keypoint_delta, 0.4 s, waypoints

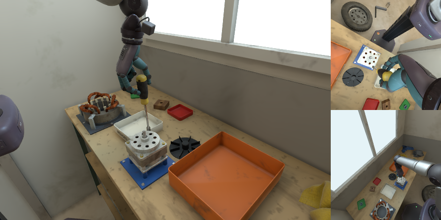R -88 241 562, 38 88 27, -79 46 -40, 33, tips 16 24 124, 24 71 125, 6 73 125, -9 40 60, -21 40 55. Base. Camera 1360, -3 51 86, 100 5 0

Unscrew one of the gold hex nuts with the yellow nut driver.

R552500475363506560441493536t500513497i499491498m500490497r499501496l500500497 B500500500
